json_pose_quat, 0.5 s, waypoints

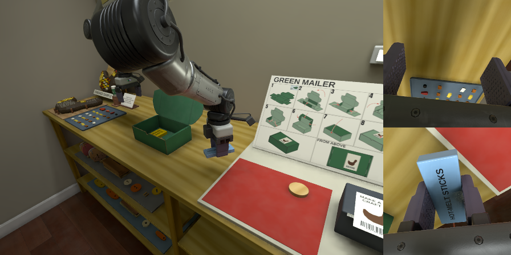R 82 -340 108, 0 0 -100, -27 -96 0, 34. L -43 224 182, 0 0 -100, -95 -30 0, 94. Base. Camera -263 -781 478, 44 78 -45, 85 -52 -7
{"right": {"position": [0.082, -0.340, 0.108], "rotation": [0.002, 0.990, -0.138, -0.001], "gripper": 0.034}, "left": {"position": [-0.043, 0.224, 0.182], "rotation": [0.001, 0.807, -0.591, 0.001], "gripper": 0.094}, "base": [0.000, 0.000, 0.000]}

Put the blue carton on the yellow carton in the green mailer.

{"right": {"position": [0.068, -0.156, 0.115], "rotation": [0.002, 0.993, 0.120, -0.001], "gripper": 0.033}}
